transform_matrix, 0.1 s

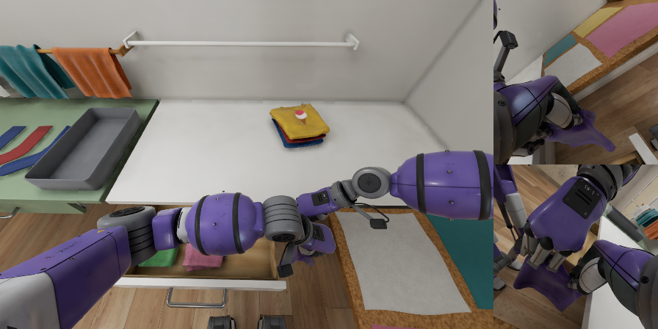R 342 -172 828, 0 0 -100, 1 100 0, 1, tips 16 34 124, 21 52 126, 3 50 126, -12 47 121. L 256 -168 829, 0 1 -100, -1 100 1, 1, tips 14 -35 124, 21 -52 126, 7 -51 126, -12 -49 122. Base. Head 0 52. Camera 141 0 1355, 62 0 -78, 0 -100 0
right matrix: -1.000 0.006 0.004 0.342 0.006 1.000 0.001 -0.172 -0.004 0.001 -1.000 0.828; gripper: 0.001; thumb: 0.016 0.034 0.124; index: 0.021 0.052 0.126; middle: 0.003 0.050 0.126; ring: -0.012 0.047 0.121
left matrix: -1.000 -0.009 -0.004 0.256 -0.009 1.000 0.006 -0.168 0.004 0.007 -1.000 0.829; gripper: 0.001; thumb: 0.014 -0.035 0.124; index: 0.021 -0.052 0.126; middle: 0.007 -0.051 0.126; ring: -0.012 -0.049 0.122
base: 0.000 0.000 0.000
head: 0.000 0.902

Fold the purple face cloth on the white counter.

right matrix: -1.000 0.006 0.006 0.343 0.006 1.000 0.001 -0.172 -0.006 0.001 -1.000 0.819; gripper: 0.000; thumb: 0.020 0.074 0.103; index: 0.018 0.025 0.112; middle: 0.005 0.037 0.119
left matrix: -1.000 -0.011 -0.005 0.256 -0.011 1.000 0.007 -0.167 0.005 0.007 -1.000 0.819; gripper: 0.000; thumb: 0.020 -0.075 0.103; index: 0.019 -0.028 0.114; middle: 0.005 -0.037 0.119; ring: -0.012 -0.047 0.122
head: 0.000 0.903
